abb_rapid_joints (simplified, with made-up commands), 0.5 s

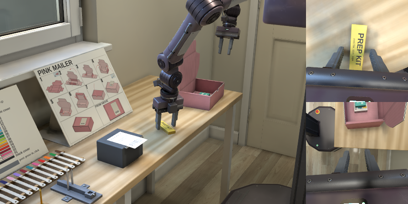R joints 66 69 -88 106 -61 8 28, 403 -230 184, -5 42 -91, 99 12 0, 34. L joints 62 66 -112 91 -32 -10 78, 393 361 20, 13 -9 -99, -53 -85 0, 59. Torso joints 805. Base. Camera -362 1713 713, 48 -80 -36, -85 -52 1
T_ROB_R: MoveAbsJ [65.9,69.0,-88.0,106.4,-60.6,8.2,27.7], v10, fine, tool0;
T_ROB_R: g_MoveTo 34.1;
T_ROB_L: MoveAbsJ [61.7,65.8,-112.1,90.6,-32.5,-9.8,78.2], v10, fine, tool0;
T_ROB_L: g_MoveTo 58.8;
Set_torso [805.0];
Set_base [0.0,0.0,0.0];

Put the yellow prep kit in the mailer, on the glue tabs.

T_ROB_L: MoveAbsJ [61.0,65.1,-112.1,89.6,-31.9,-9.5,78.1], v20, fine, tool0;
T_ROB_L: g_MoveTo 25.8;
Set_base [0.0,-0.1,0.0];
